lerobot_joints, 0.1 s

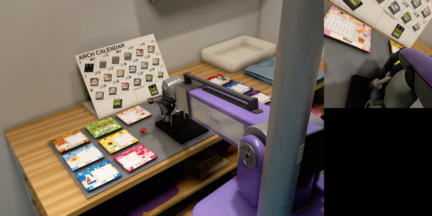R joints 15 79 87 -9 -42 15, 697 -176 37, 0 0 -100, 91 -43 0, 12, tips 17 26 104, 18 69 105, 6 36 87, -9 31 79, -18 32 70. Torso joints 687. Base. Camera -244 536 785, 69 -51 -51, -63 -78 -6
{"j1.pos": 14.8, "j2.pos": 78.9, "j3.pos": 87.0, "j4.pos": -9.4, "j5.pos": -42.4, "j6.pos": 15.2, "grip.pos": 12, "thumb_x.pos": 17.0, "thumb_y.pos": 26.1, "thumb_z.pos": 103.6, "index_x.pos": 17.6, "index_y.pos": 69.2, "index_z.pos": 104.8, "middle_x.pos": 6.1, "middle_y.pos": 36.3, "middle_z.pos": 87.0, "ring_x.pos": -8.5, "ring_y.pos": 31.3, "ring_z.pos": 78.6, "little_x.pos": -18.0, "little_y.pos": 32.3, "little_z.pos": 70.4, "t1.pos": 687.3, "forward.pos": 0.0, "left.pos": 0.0, "turn_left.pos": 0.0}

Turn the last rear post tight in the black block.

{"j1.pos": 14.7, "j2.pos": 77.9, "j3.pos": 88.8, "j4.pos": -9.6, "j5.pos": -41.5, "j6.pos": 15.5, "grip.pos": 12, "thumb_x.pos": 17.0, "thumb_y.pos": 26.8, "thumb_z.pos": 103.2, "index_x.pos": 17.3, "index_y.pos": 68.4, "index_z.pos": 104.8, "middle_x.pos": 6.0, "middle_y.pos": 36.7, "middle_z.pos": 86.6, "ring_x.pos": -8.6, "ring_y.pos": 31.2, "ring_z.pos": 78.5, "little_x.pos": -17.5, "little_y.pos": 32.5, "little_z.pos": 70.9, "t1.pos": 687.3, "forward.pos": 0.1, "left.pos": 0.0, "turn_left.pos": 0.0}
